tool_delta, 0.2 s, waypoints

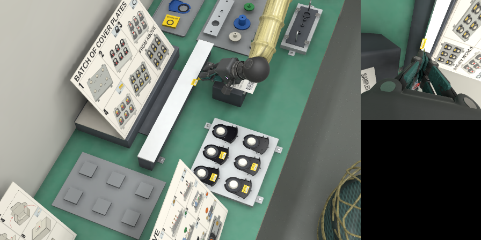R 28 1615 1230, -68 60 41, -56 -79 24, 0. Base. Camera 1716, -3 84 54, 100 4 0

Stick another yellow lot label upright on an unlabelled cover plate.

R568453432560500493501 B500500500
